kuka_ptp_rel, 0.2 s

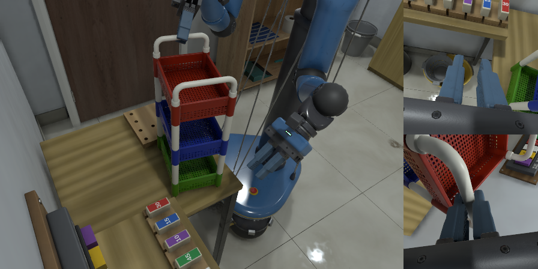R joints -32 18 133 15 -99 61, 475 100 1168, 50 62 -61, 10 66 75, 12. L joints 50 -4 127 33 -84 143, 442 462 1014, 76 7 -64, 9 -100 0, 21. Torso joints 717. Base. Camera 790 786 1582, -35 -60 -72, -89 45 6

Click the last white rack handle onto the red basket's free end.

R: PTP_REL {A1 0.01, A2 -1.14, A3 -0.93, A4 -0.05, A5 1.89, A6 -0.51}
R: GRIP(0.1)
L: PTP_REL {A1 -0.18, A2 0.21, A3 -0.33, A4 -0.15, A5 0.09, A6 0.09}
